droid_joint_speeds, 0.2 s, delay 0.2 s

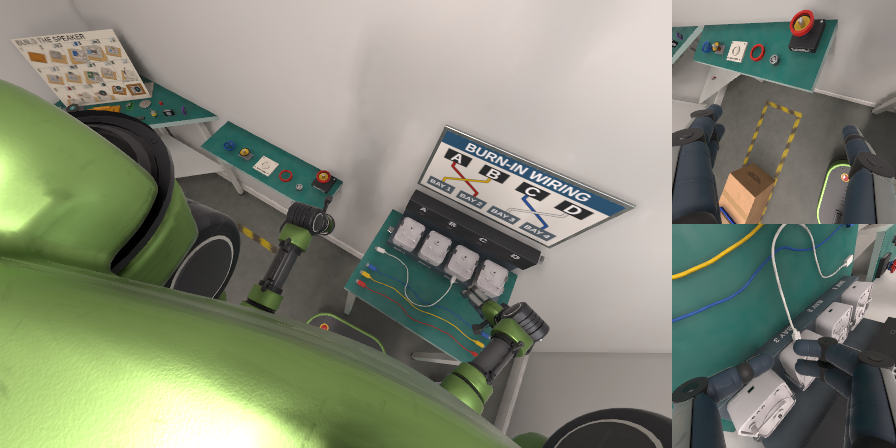R joints 26 -11 94 2 -73 -89, 430 -285 92, 42 53 -73, 24 72 66, 19, tips 0 -19 129, 12 17 130, -12 18 131. L joints 4 -22 117 11 -71 81, 416 290 181, 37 51 -77, 19 -86 -48, 126, tips 0 75 145, 12 -74 147, -12 -74 147. Torso joints 814. Base. Camera 86 28 998, 38 20 -90, 46 -89 0

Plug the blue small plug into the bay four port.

[-0.06, -0.07, 0.09, -0.38, -0.18, 0.78, 0.85, 0.000, 0.000, 0.000, 0.000, 0.000, 0.000, 0.000, 0.000, 0.000, 0.00, 0.00, 0.00, 0.00, 0.00, 0.00, 0.00, 0.000, 0.000, 0.000, 0.000, 0.000, 0.000, 0.000, 0.000, 0.000, 0.000, 0.000, 0.000, 0.00]
